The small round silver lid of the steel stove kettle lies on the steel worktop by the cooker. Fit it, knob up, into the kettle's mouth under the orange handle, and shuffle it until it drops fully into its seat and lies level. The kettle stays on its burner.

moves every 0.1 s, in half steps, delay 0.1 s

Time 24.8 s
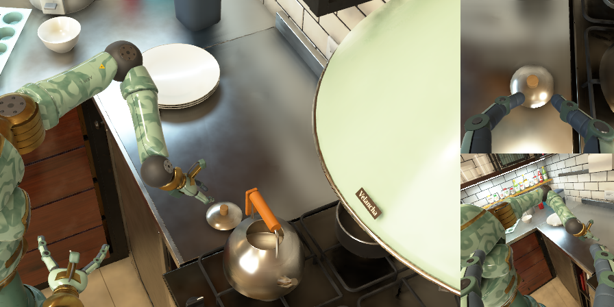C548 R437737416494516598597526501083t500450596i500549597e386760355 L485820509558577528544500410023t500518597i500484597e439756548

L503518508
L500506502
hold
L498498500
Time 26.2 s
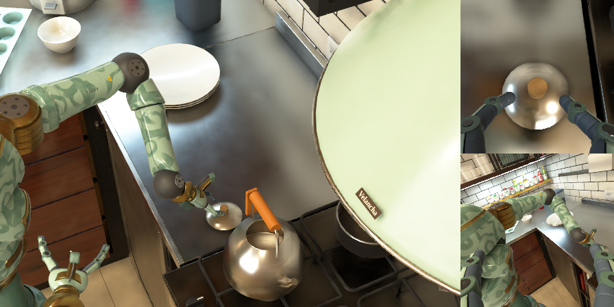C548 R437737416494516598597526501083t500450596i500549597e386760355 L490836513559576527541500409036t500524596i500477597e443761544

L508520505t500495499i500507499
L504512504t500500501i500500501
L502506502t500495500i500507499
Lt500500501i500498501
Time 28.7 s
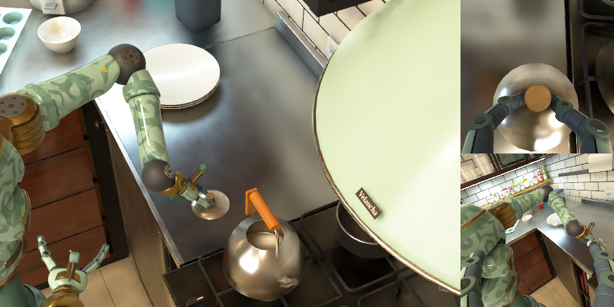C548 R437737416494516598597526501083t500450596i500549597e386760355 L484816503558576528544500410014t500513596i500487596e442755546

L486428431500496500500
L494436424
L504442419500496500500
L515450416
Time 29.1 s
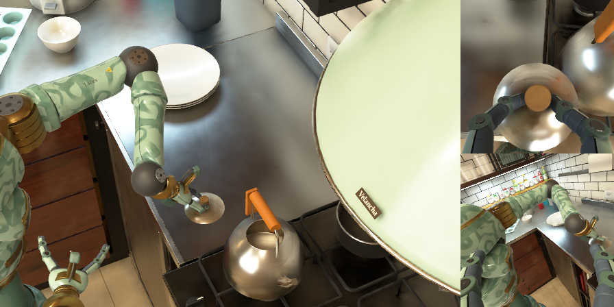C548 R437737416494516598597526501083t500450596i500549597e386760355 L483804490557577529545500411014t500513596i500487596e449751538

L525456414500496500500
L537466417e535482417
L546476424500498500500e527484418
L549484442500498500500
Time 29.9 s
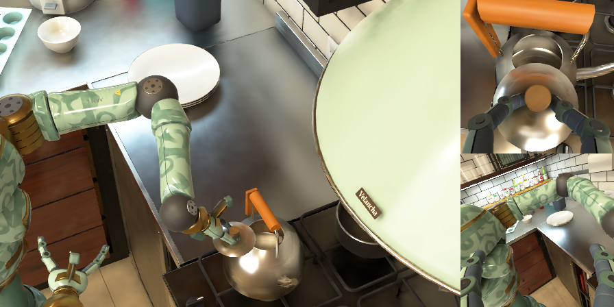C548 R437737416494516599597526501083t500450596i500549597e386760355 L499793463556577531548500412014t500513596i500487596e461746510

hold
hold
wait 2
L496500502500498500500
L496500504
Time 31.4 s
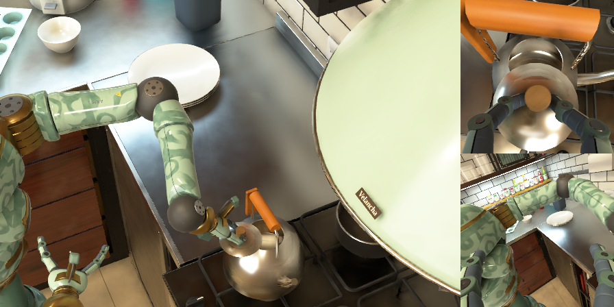C548 R437737416494516599597526501083t500450596i500549597e386760355 L503796465556577532549500413014t500513596i500487596e461748510

L526514522
L524512520
L524508518
L523504516
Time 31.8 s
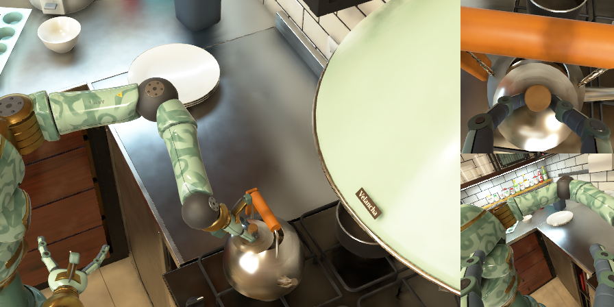C548 R437737416494516599597526501083t500450596i500549597e386760355 L509799469556577532549500413014t500513596i500487596e460749512

L521502516
L519502515
L513504511
L506506505
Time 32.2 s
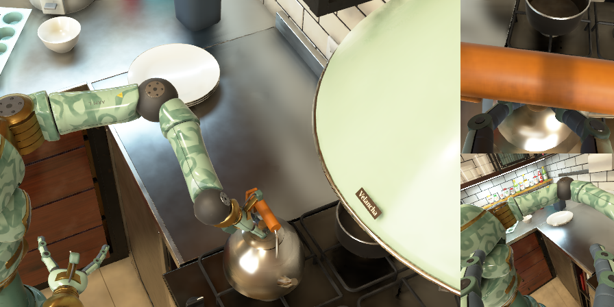C548 R437737416494516598597526501083t500450596i500549597e386760355 L514800472556577532549500413014t500513596i500487596e460750512

L502506502
L498506502
L496504502
L498502502
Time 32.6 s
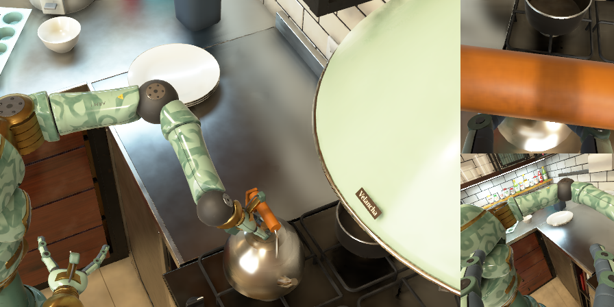C548 R437737416494516599597526501083t500450596i500549597e386760355 L514802472556577532549500413014t500513596i500487596e461751512

hold
hold
L496498500
hold
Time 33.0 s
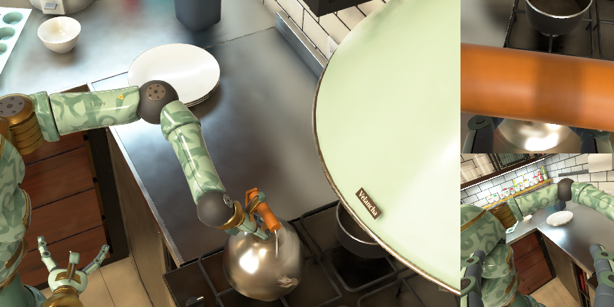C548 R437737416494516598597526501083t500450596i500549597e386760355 L514802472556577532549500413014t500513596i500487596e461751512

L496500502
L496502502
L498504502
L500504500
hold
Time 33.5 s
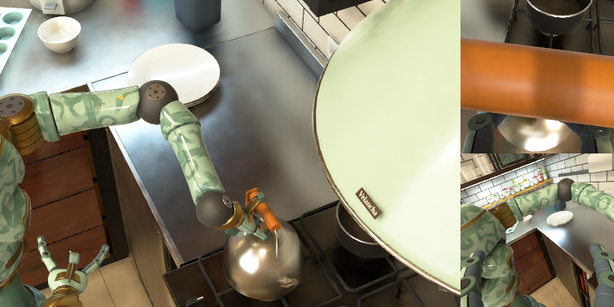C548 R437737416494516598597526501083t500450596i500549597e386760355 L514802472556577532549500413014t500513596i500487596e461751512

L498502498
L498502500
L496502502
hold
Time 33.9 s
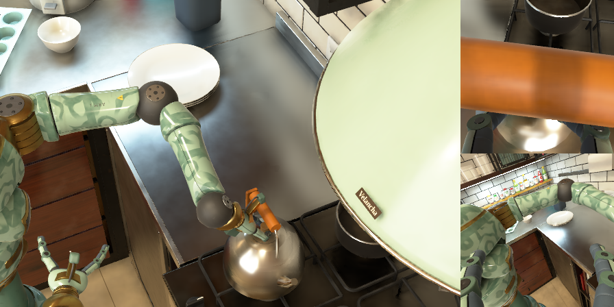C548 R437737416494516599597526501083t500450596i500549597e386760355 L514802472556577532549500413014t500512596i500487596e461752512

hold
Lt500492497i500512496
L496500502t500497499i500504499
L498498502t500501500i500499500
L498498502t500503500i500497500
Lt500505500i500495500
L496496502t500502500i500498500
L490494499t500507500i500493500
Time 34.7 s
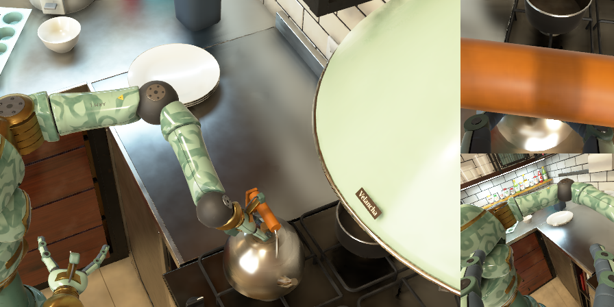C548 R437737416494516599597526501083t500450596i500549597e386760355 L514802472556577532549500413022t500517596i500483596e461751512

L481490493t500506500
L469486486t500507500i500494500
L458480479500502498500t500505500i500495500
L450474476500508500500t500504500i500496500
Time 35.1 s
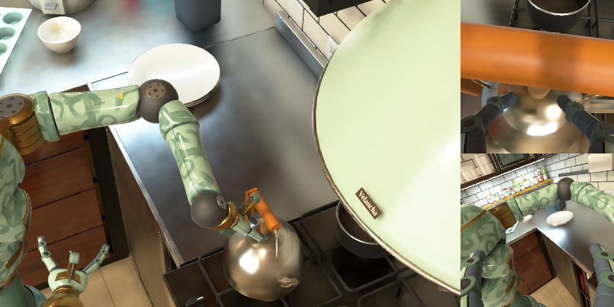C548 R437737416494516598597526501083t500450596i500549597e386760355 L509800469556577532549500413035t500524596i500477596e460750512

L448470474500514500500t500505500i500494500
L448464474500522500500
L448462474500530500500t500505500i500494500
L450464478500530500500t500504500
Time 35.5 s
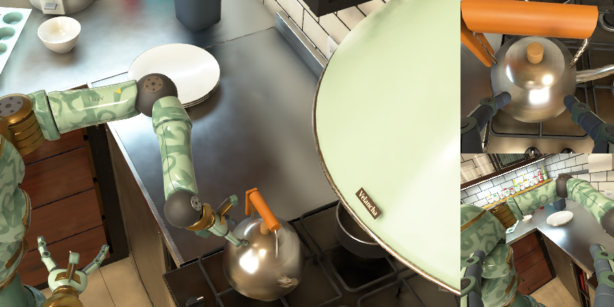C548 R437737416494516599597526501083t500450596i500549597e386760355 L499793463560576524537500407046t500529596i500472597e460746514

L456468481500526500500t500505500i500495500
L467476487498518500500i500496500
L479486492498510500500
L490492497500504500500t500501500
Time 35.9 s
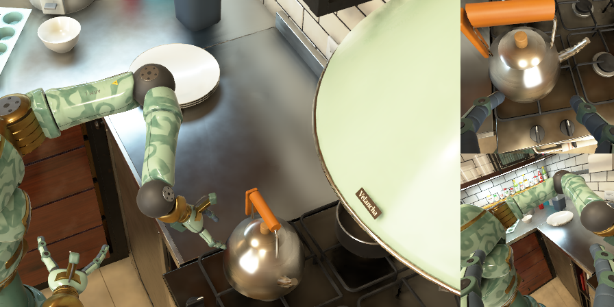C548 R437737416494516599597526501083t500450596i500549597e386760355 L491787459563576513520499402056t500534596i500467597e459743516

hold
hold
hold
hold
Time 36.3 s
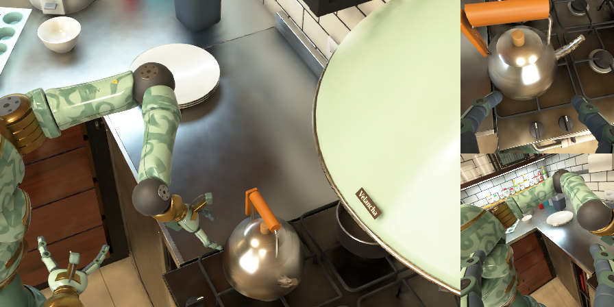C548 R437737416494516599597526501083t500450596i500549597e386760355 L490787459563576512519500402057t500534596i500466597e459743516

hold
hold
hold
hold
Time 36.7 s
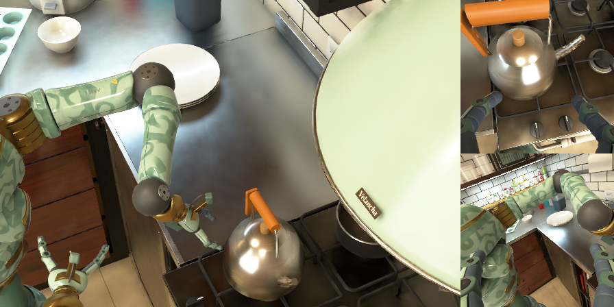C548 R437737416494516599597526501083t500450596i500549597e386760355 L490787459563576512520500402057t500534596i500466597e459743516

hold
hold
hold
hold
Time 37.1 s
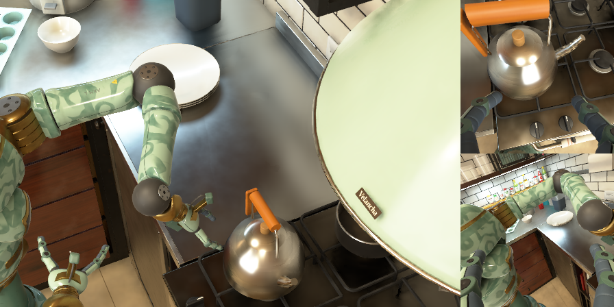C548 R437737416494516599597526501083t500450596i500549597e386760355 L490787459563576512520500402057t500534596i500466597e459743516

done
